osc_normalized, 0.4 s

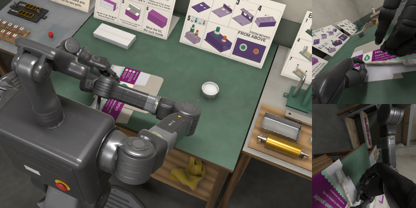R 383 162 878, 61 10 -79, -17 99 0, 2, tips 15 38 124, 21 55 126, 4 55 125, -13 56 122, -28 58 109. L 489 184 798, -10 -24 -97, -44 88 -17, 0, tips 33 -78 95, 29 -110 121, 5 -40 64, -10 -37 59, -22 -38 55. Base. Camera -319 -427 1976, 54 24 -81, 42 -91 1

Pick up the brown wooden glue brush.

[0.085, -0.086, 0.063, -0.067, 0.436, -0.012, 0.41, -0.006, -0.034, 0.000, 0.000, 0.036, -0.005, 0.000, 0.047, -0.005, -0.001, 0.064, 0.001, -0.001, 0.041, 0.000, 0.000, 0.000, 0.000, 0.000, 0.000, 0.000, 1.00, 0.000, 0.000, 0.000, 0.000, 0.000, 0.000, 0.000, 0.000, 0.000, 0.000, 0.000, 0.000, 0.000, 0.000, 0.000, 0.000, 0.000, 0.000]
